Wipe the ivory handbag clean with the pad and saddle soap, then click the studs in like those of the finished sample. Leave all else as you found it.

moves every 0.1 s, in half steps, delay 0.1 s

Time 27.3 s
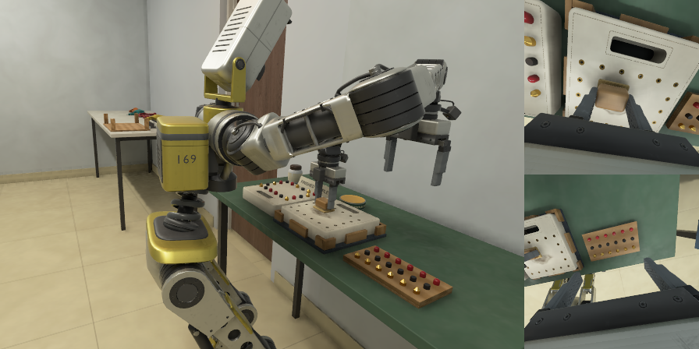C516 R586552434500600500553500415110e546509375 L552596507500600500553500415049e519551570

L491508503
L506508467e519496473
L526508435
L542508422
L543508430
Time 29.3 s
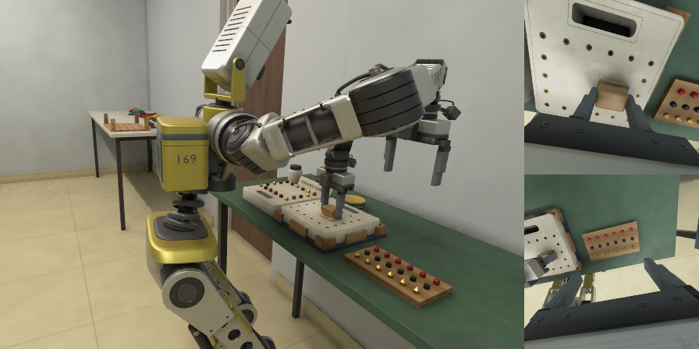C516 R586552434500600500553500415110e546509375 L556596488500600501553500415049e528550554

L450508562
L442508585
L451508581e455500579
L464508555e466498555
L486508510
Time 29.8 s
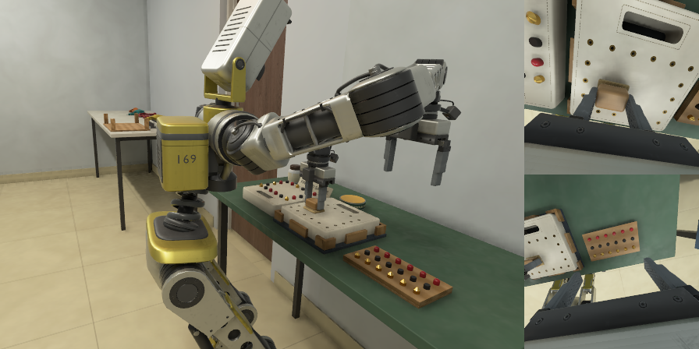C516 R586552434500600500553500415110e546509375 L544596504500600500553500415049e519551571

L506508467
L531508428
L548508413
L549508421
L534508445
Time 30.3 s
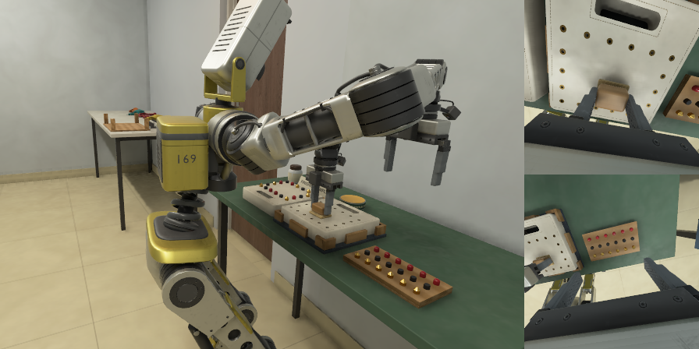C516 R586552434500600500553500415110e546509375 L552596488500600500553500415049e527551555

L503508484
L472508521
L451508558
L445508580
L454508575
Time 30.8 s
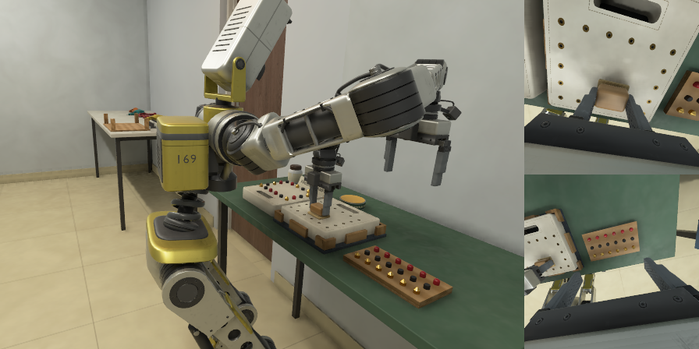C516 R586552434500600500553500415110e546509375 L545596495500600500553500415049e523552563

L466508555e468500555
L482508531
hold
hold
hold
R498508502500500500460 L497492506
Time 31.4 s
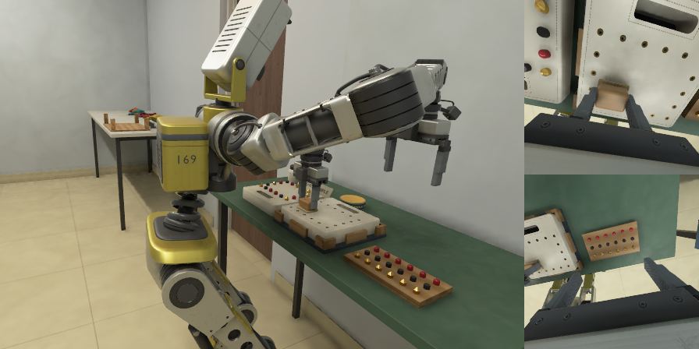C516 R586552434500600500553500415110e546509375 L541596502500600500553500415049e519552570

R495516505500500500460 L493476515
R488526508500500500460 L485468540e477470541
R484534509500500500460 L473472570e454460567
R482542511500500500461 L463484593500502500500e428470585
R481546513 L457496602500504502500e409488588
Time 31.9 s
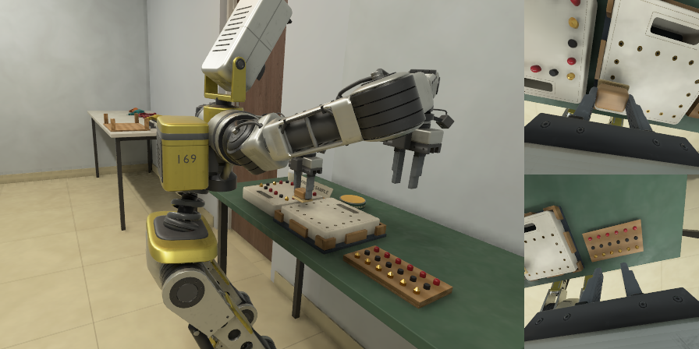C516 R583559436500600500553500415023e546511374 L535591516501600500553500415049e510545583

R481546515 L454500608500506502500
R481546513e510524500 L454500608502506500500
R481546513 L454500608502506500500
R481548513 L454500608502506500500
R481546513 L454500608500506502500
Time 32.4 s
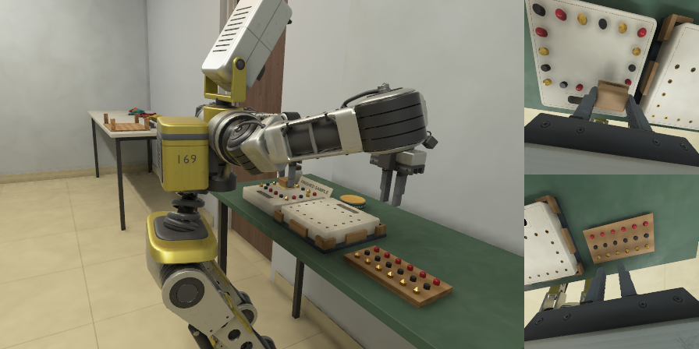C516 R578572440500600500553500415023e548516374 L523591544500600500548500412049e478543601

R479546513 L456500608500506500500
R481546513 L456500608502506500500
R481546513 L454500608502506500500
R481546515 L454500610502506500500
R481546515e513518506 L454500610500506500500
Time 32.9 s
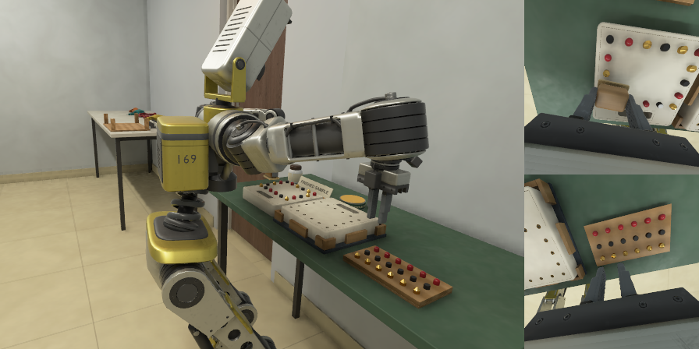C516 R573584443500600500553500415023e550519375 L511591573500600500543500410049e445539602

R481546513 L456498608500506500500
R481546513 L457500606502506500500
R481544513 L460514599502506500500
R484538511 L465532583502506500500
R488528508500500502500 L479556551502506500500
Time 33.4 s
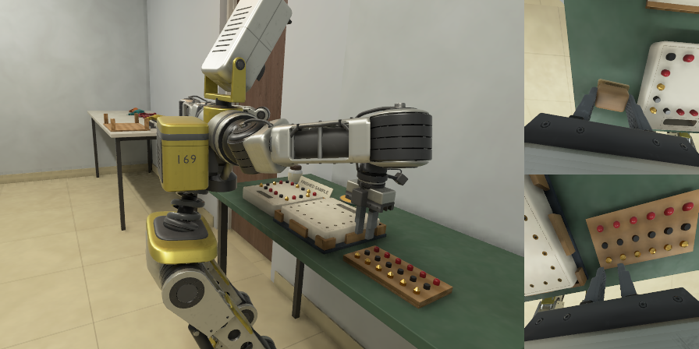C516 R568596447500600500553500415023e554523378 L500593599500600500538500408049e427535597

R493520505 L493572519500506500500
L499568504500504500500
R498504500 L500550500
L500536498
R500500500 L500526498
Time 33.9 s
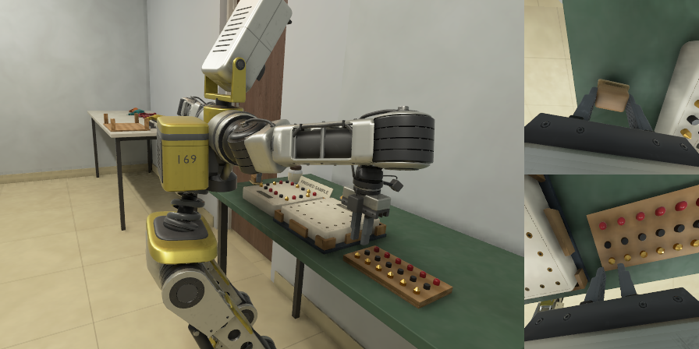C516 R567598447499600500553501415023e555523379 L499609602500600500536500407049e429535597

L500514500
hold
hold
R500512500 L500502500500500500527
R500526498
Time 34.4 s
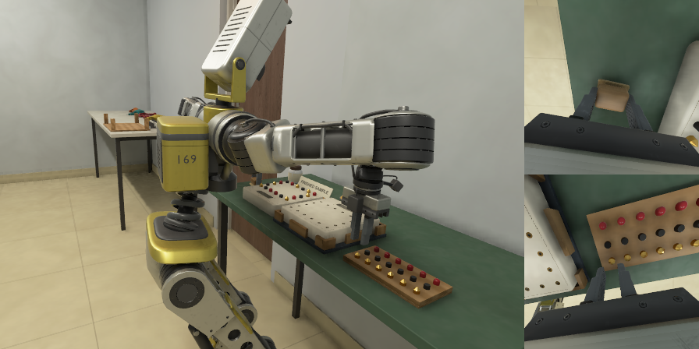C516 R567599448499600500553501415023e555524379 L499610602500600500536500407066e429535598

R500536498e506524501
R500538500e508526503 L500496498
R498534500 L500484498
R500524500 L500468500
R500514500 L500448500
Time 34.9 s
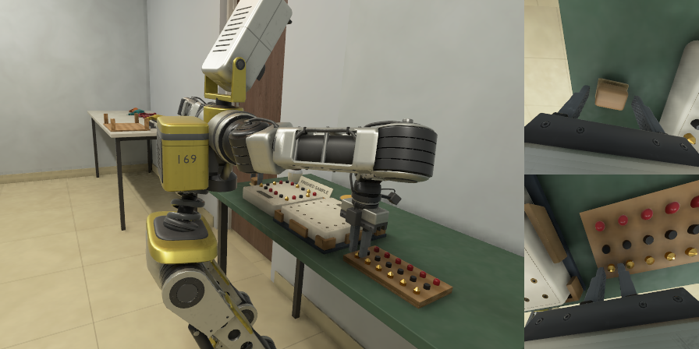C516 R567608447499600500553501415023e557528380 L499607602500600500536500407076e428535597

L500434500
L500426500
L500428500
L500440500
L500458500
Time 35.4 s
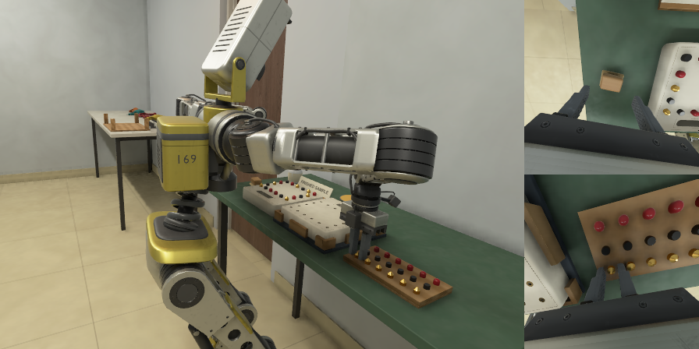C516 R567609447499600500553501415023e557529380 L499589602500600500536500407076e426534596

L500480500
L502494500
hold
hold
R500500500500500500477
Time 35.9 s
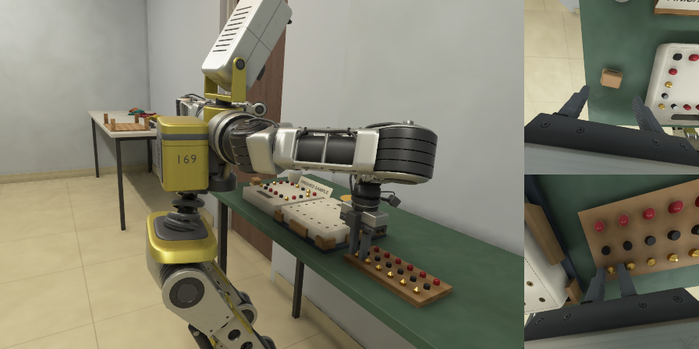C516 R567609447499600500553501415023e557529380 L499587602500600500536500407076e427534596

hold
hold
hold
R500498500
R500490500
R500478500
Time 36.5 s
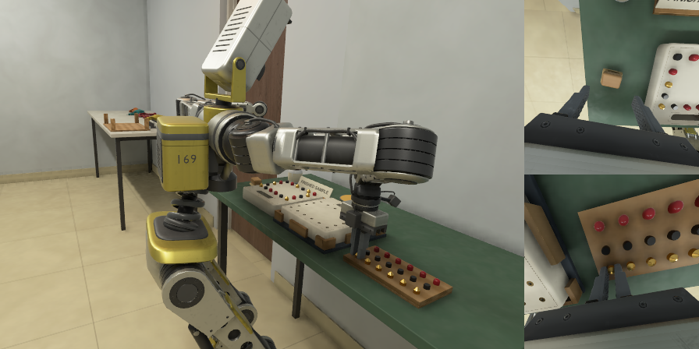C516 R567608447499600500553501415012e557528380 L499587602500600500536500407076e427534596

R500458500
R498440502
R494438513
R487448528
R475462550
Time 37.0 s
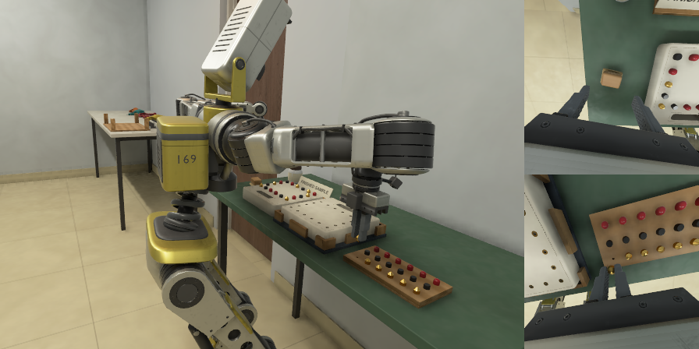C516 R565594450499600500553501415012e556524380 L499587602500600500536500407076e427534596

R465474569e537466567
R457488584500500500500e543464587
R453496591e543472601 Le500508500
R453500595e537480610
R452500597e529482613
